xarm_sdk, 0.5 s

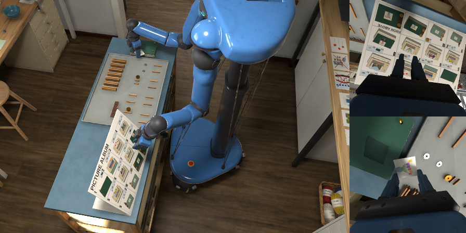R 479 -298 71, 0 1 -100, -55 84 1, 49. L 371 422 210, 50 0 -87, 0 100 0, 22. Base. Camera 155 1089 1510, 3 -54 -84, -100 -6 1
right.set_servo_cartesian([479.3, -297.8, 70.5, 179.5, 0.3, -146.7])
right.set_gripper_position(447)
left.set_servo_cartesian([370.9, 422.2, 210.1, -180.0, 29.8, 179.8])
left.set_gripper_position(199)
base.move(0.0, 0.0, 0.0)

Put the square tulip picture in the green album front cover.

right.set_servo_cartesian([480.8, -381.1, 78.8, 180.0, 0.2, -180.2])
right.set_gripper_position(427)
left.set_servo_cartesian([370.8, 422.4, 210.0, -180.0, 29.8, 179.8])
